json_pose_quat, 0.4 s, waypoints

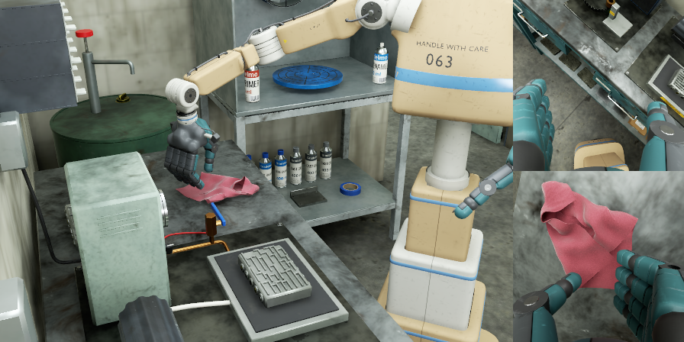R 282 -703 65, -15 4 -99, 95 -27 -15, 55, tips 0 -42 181, 43 39 184, 14 39 184, -14 39 184, -43 39 184. L 595 176 248, 53 -21 -82, -6 -98 21, 156, tips 0 97 180, 43 -93 183, 14 -93 183, -14 -93 183, -43 -93 183. Camera 1656 127 837, -82 -38 -44, -41 91 -2
{"right": {"position": [0.282, -0.703, 0.065], "rotation": [0.062, -0.796, -0.601, 0.046], "gripper": 0.055, "thumb": [0.000, -0.042, 0.181], "index": [0.043, 0.039, 0.184], "middle": [0.014, 0.039, 0.184], "ring": [-0.014, 0.039, 0.184], "little": [-0.043, 0.039, 0.184]}, "left": {"position": [0.595, 0.176, 0.248], "rotation": [0.109, 0.954, 0.000, 0.279], "gripper": 0.156, "thumb": [0.000, 0.097, 0.180], "index": [0.043, -0.093, 0.183], "middle": [0.014, -0.093, 0.183], "ring": [-0.014, -0.093, 0.183], "little": [-0.043, -0.093, 0.183]}}

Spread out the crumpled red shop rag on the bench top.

{"right": {"position": [0.284, -0.704, 0.034], "rotation": [0.059, -0.796, -0.601, 0.047], "gripper": 0.056, "thumb": [0.000, -0.042, 0.180]}}
